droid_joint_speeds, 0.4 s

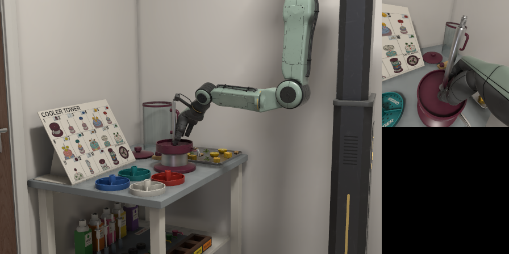R joints 10 -4 98 -21 -55 68, 579 -120 119, 37 19 -91, 45 -90 0, 13, tips 20 33 149, 20 79 150, 8 52 89, -13 48 80. Torso joints 833. Camera -238 1842 548, 35 -92 -17, -93 -36 -1

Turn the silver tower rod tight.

[-0.16, 0.05, -0.05, -0.32, -0.23, 0.57, 0.93, 0.001, 0.004, -0.001, 0.000, 0.005, -0.002, 0.000, 0.000, 0.000, 0.000, 0.000, 0.000, 0.000]
